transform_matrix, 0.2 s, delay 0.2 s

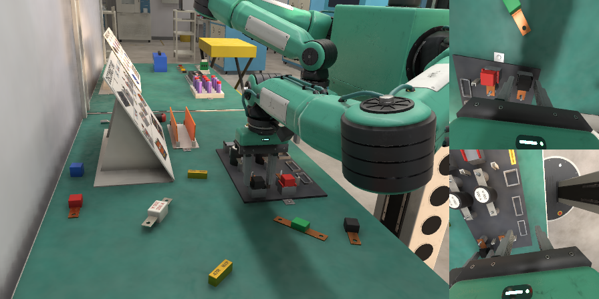R 266 13 909, -1 0 -100, -100 0 1, 48. L 424 104 848, 0 0 -100, 100 -1 0, 44. Base. Camera 693 830 1229, -23 -90 -38, -97 23 4
right matrix: -0.005 -1.000 -0.007 0.266 -1.000 0.005 -0.002 0.013 0.002 0.007 -1.000 0.909; gripper: 0.048
left matrix: 0.010 1.000 0.002 0.424 1.000 -0.010 0.001 0.104 0.001 0.002 -1.000 0.848; gripper: 0.044
base: 0.000 0.000 0.000

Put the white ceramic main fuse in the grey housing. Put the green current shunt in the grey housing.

right matrix: -0.004 -1.000 -0.007 0.266 -1.000 0.005 -0.003 0.013 0.003 0.007 -1.000 0.909
left matrix: -0.065 0.998 0.001 0.419 0.998 0.065 0.001 0.117 0.000 0.001 -1.000 0.874
